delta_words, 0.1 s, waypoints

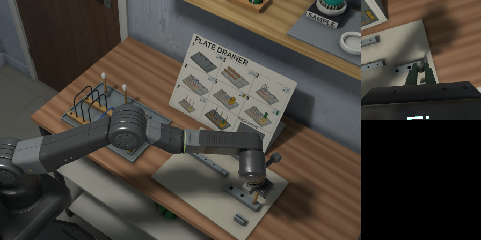R 308 1302 791, 27 93 23, 66 0 -75, 15. Base. Camera 1429, 3 77 64, 100 -4 0

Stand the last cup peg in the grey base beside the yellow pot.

R up 2 tipaway 0 close 15 B500501500
